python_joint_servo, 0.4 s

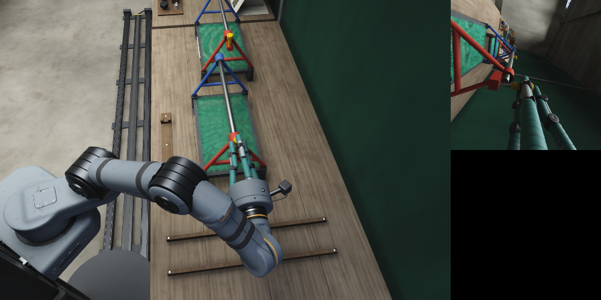R joints 33 51 55 83 5 147 10, 465 -329 272, 77 64 1, -54 65 54, 21. Torso joints 704. Base. Camera 7 -566 944, 51 31 -81, 53 -85 1
arm.servo_j([0.569, 0.897, 0.954, 1.456, 0.080, 2.560, 0.178])
arm.gripper.move(0.021)
torso.move(0.704)
base.move(0.000, 0.000, 0.000)

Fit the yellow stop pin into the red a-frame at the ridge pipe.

arm.servo_j([0.569, 0.900, 0.981, 1.463, 0.089, 2.560, 0.192])
arm.gripper.move(0.000)
